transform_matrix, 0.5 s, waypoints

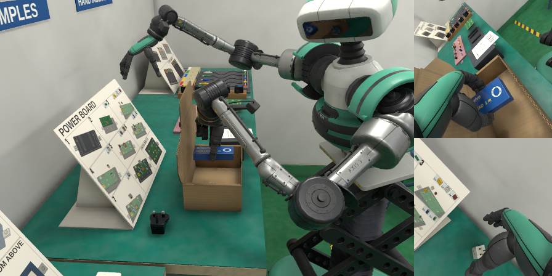R 650 -353 251, 1 0 -100, 100 0 1, 96, tips 15 -12 123, 21 106 124, 4 106 125, -13 107 122, -28 104 102. L 460 16 117, 9 0 -100, 22 98 3, 43, tips 15 -19 124, 24 -78 125, 7 -77 125, -11 -43 56, -22 -42 51. Base. Camera 598 902 571, -12 -90 -42, -99 15 -3
right matrix: 0.000 1.000 0.007 0.650 1.000 0.000 0.004 -0.353 0.004 0.007 -1.000 0.251; gripper: 0.096; thumb: 0.015 -0.012 0.123; index: 0.021 0.106 0.124; middle: 0.004 0.106 0.125; ring: -0.013 0.107 0.122; little: -0.028 0.104 0.102
left matrix: -0.971 0.220 0.094 0.460 0.222 0.975 0.005 0.016 -0.091 0.026 -0.996 0.117; gripper: 0.043; thumb: 0.015 -0.019 0.124; index: 0.024 -0.078 0.125; middle: 0.007 -0.077 0.125; ring: -0.011 -0.043 0.056; little: -0.022 -0.042 0.051
base: 0.000 0.000 0.000

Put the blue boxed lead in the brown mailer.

right matrix: -0.001 1.000 0.007 0.649 1.000 0.001 0.004 -0.352 0.004 0.007 -1.000 0.252
left matrix: -0.968 0.230 0.099 0.461 0.230 0.973 -0.014 0.012 -0.099 0.010 -0.995 0.070; gripper: 0.029; thumb: 0.016 -0.046 0.117; index: 0.023 -0.068 0.123; middle: 0.006 -0.059 0.120; ring: -0.011 -0.043 0.055; little: -0.022 -0.041 0.051
